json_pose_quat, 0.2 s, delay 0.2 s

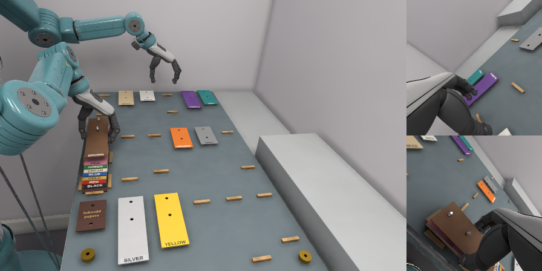R 331 95 60, -19 -12 -97, 98 -2 -19, 46, tips 14 16 124, 21 77 126, 4 77 126. L 560 407 104, 0 0 -100, -100 0 0, 65, tips 15 -7 124, 22 -86 126, 4 -87 126. Base. Camera 413 -629 512, 26 81 -52, 97 -24 10
{"right": {"position": [0.331, 0.095, 0.060], "rotation": [0.023, -0.704, -0.701, 0.111], "gripper": 0.046, "thumb": [0.014, 0.016, 0.124], "index": [0.021, 0.077, 0.126], "middle": [0.004, 0.077, 0.126]}, "left": {"position": [0.560, 0.407, 0.104], "rotation": [0.001, -0.708, 0.707, 0.001], "gripper": 0.065, "thumb": [0.015, -0.007, 0.124], "index": [0.022, -0.086, 0.126], "middle": [0.004, -0.087, 0.126]}, "base": [0.000, 0.000, 0.000]}

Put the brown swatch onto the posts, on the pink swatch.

{"right": {"position": [0.331, 0.095, 0.062], "gripper": 0.031, "thumb": [0.015, 0.020, 0.124], "index": [0.021, 0.075, 0.126]}}
